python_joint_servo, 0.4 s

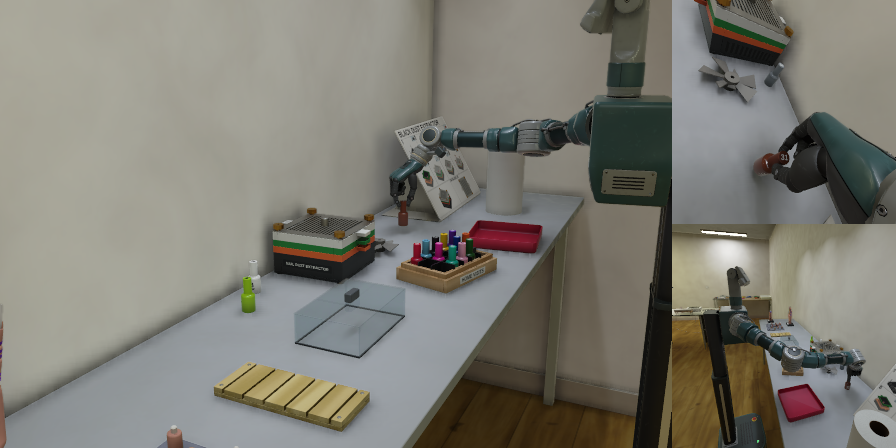R joints 64 53 -59 50 100 -62 -51, 654 -413 985, 0 0 -100, 80 60 0, 5, tips 15 32 124, 16 61 125, 6 43 71, -10 40 63, -21 39 57. Torso joints 788. Base. Camera 124 1592 1488, 34 -90 -27, -94 -35 -2
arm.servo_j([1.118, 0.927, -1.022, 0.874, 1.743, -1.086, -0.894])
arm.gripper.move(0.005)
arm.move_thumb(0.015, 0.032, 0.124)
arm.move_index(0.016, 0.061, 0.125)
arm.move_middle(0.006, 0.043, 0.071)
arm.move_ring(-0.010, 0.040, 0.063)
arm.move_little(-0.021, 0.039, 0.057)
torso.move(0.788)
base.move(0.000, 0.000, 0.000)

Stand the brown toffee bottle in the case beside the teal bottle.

arm.servo_j([1.159, 1.026, -1.005, 1.188, 1.708, -1.176, -0.718])
arm.gripper.move(0.000)
arm.move_thumb(0.016, 0.045, 0.120)
arm.move_index(0.017, 0.050, 0.121)
arm.move_middle(0.006, 0.044, 0.066)
arm.move_ring(-0.010, 0.040, 0.059)
arm.move_little(-0.021, 0.040, 0.053)
